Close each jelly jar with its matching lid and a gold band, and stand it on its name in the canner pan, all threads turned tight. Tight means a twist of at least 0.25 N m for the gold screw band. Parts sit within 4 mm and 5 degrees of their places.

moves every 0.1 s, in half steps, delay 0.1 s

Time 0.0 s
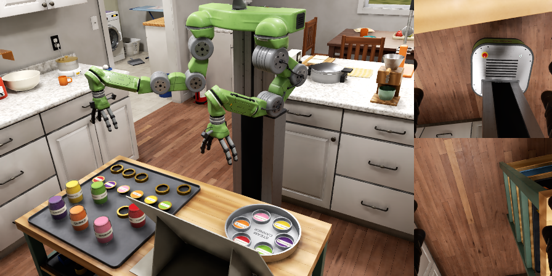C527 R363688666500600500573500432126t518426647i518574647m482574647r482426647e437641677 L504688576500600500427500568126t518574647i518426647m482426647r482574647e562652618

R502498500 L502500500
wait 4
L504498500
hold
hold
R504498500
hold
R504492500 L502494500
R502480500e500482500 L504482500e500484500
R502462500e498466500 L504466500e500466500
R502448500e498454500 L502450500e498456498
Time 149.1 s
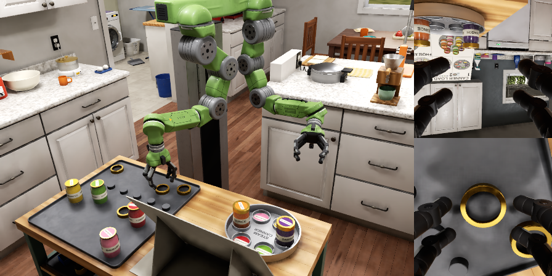C527 R444706559500600500583500556060t519462646i518538646m482539646r482461646e500649612 L591680551470534411595500468068t519542647i518458647m482459647r482542647e561662666

R500514502
R500526500
R500534500
R500534500
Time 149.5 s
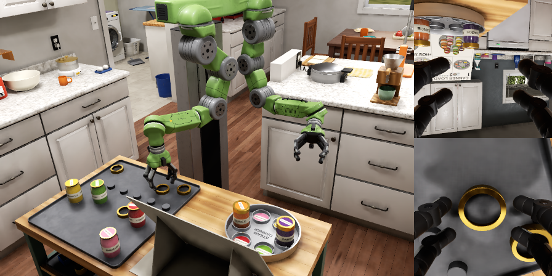C527 R444710559500600501583500556060t519462646i518538646m482539646r482461646e500650612 L591680551470534411595500468068t519542647i518458647m482459647r482542647e561662666

R500526502
R498516502
R500508502
hold
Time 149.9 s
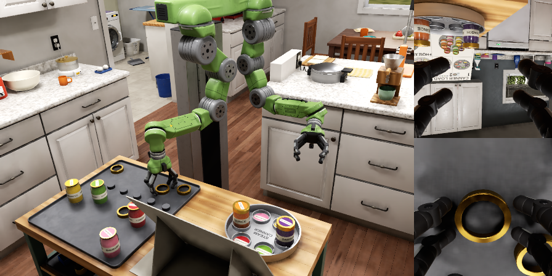C527 R444715559500600501583500556060t519462646i518538646m482539646r482461646e500651612 L591680551470534411595500468068t519542647i518458647m482459647r482542647e561662666

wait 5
R500500500
hold
hold
R498500502
Rt500503500i500497500m500497500r500503500
Rt500508500i500492500m500492500r500508500
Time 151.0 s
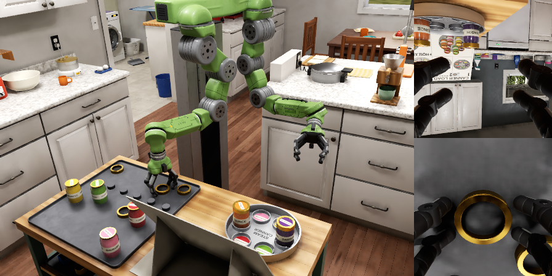C527 R444715559500600500583500556060t519462646i518538646m482539646r482462646e500652612 L591680551470534411595500468068t519542647i518458647m482459647r482542647e561662666

Rt500512500i500488500m500488500r500512500
Rt500511500i500488500m500488500r500512500
Rt500504499i500495499m500495499r500506499
Rt500514496i500479494m500479494r500521494
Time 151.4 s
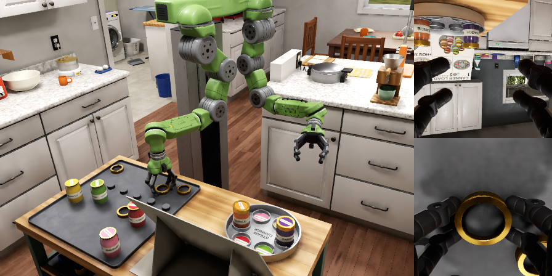C527 R444715559500600500583500556042t519471646i518529646m482530646r482470646e500651612 L591680551470534411595500468068t519542647i518458647m482459647r482542647e561662666

Rt499526490i500463485m500463485r500537485
Rt499531487i500457479m500457480r500543479
R500494502i500459480
R500472500500494500500r500542480
R498444498500484500500
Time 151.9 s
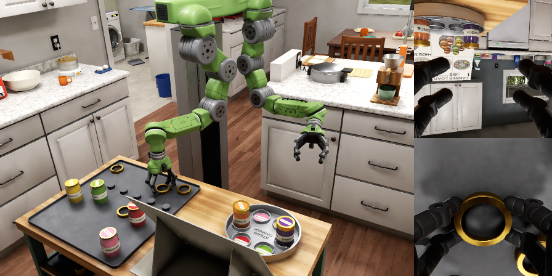C527 R445713559500600500582500557039t519473646i518528646m482529646r482472646e500651612 L591680551470534411595500468068t519542647i518458647m482459647r482542647e561662666

R495416488500468500500i500459480
R489400475500452498500
R480400451500444498500
R471414429500442498500
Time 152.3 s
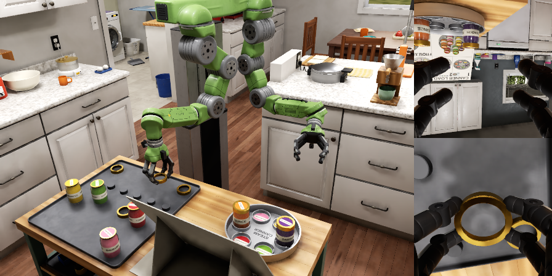C527 R443695554500600500562500578039t519473646i518528646m482529646r482472646e495645608 L591680551470534411595500468068t519542647i518458647m482459647r482542647e561662666

R462438408500442500500
R459460398500442500500
R457480392500442500500
R457492390498444500500
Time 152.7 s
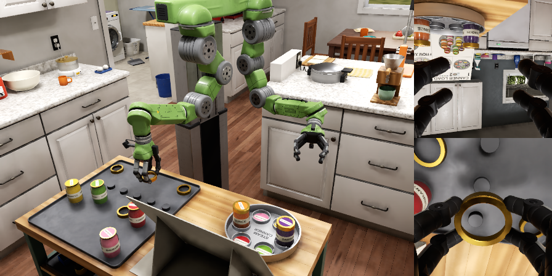C527 R436686536500600501530499595039t519473646i518528646m482529646r482472646e485640596 L591680551470534411595500468068t519542647i518458647m482459647r482542647e561662666

R457498388498444500500
R455498388498442500500
R455498388496442500500
R455498390496444502500
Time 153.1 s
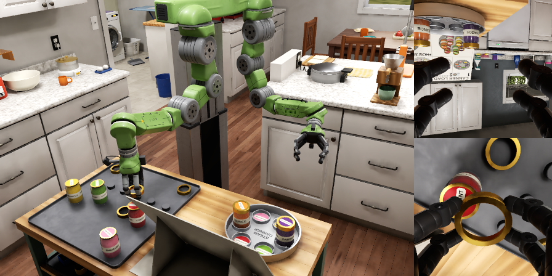C527 R426685510501600502485498599039t519473646i518528646m482529646r482472646e468634572 L591680551470534411595500468068t519542647i518458647m482459647r482542647e561662666

R457498390496444502500
R457500390496442502500
R457500390496442500500
R457502394496446502500
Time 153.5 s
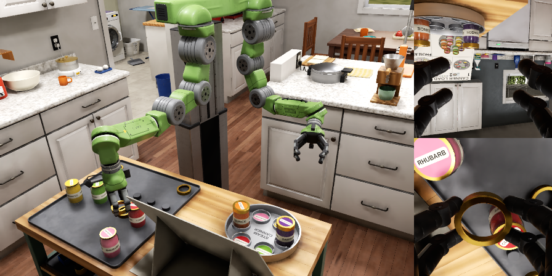C527 R418686490501600502452498588039t519473646i518528646m482529646r482472646e460628557 L591680551470534411595500468068t519542647i518458647m482459647r482542647e561662666

R464508416494458502500
R477514443494470502500
R487510471
R496502492496496502500
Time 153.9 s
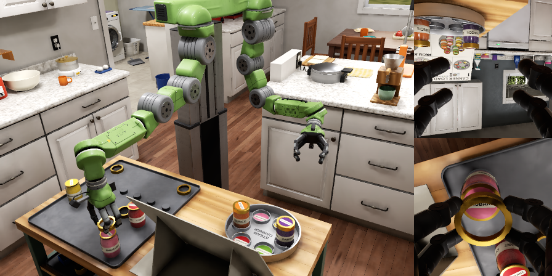C527 R412688474500600502429499571039t519473646i518528646m482529646r482472646e451616539 L591680551470535411595500468068t519542647i518458647m482459647r482542647e561662666

hold
hold
R498500502498500500500
R498500502
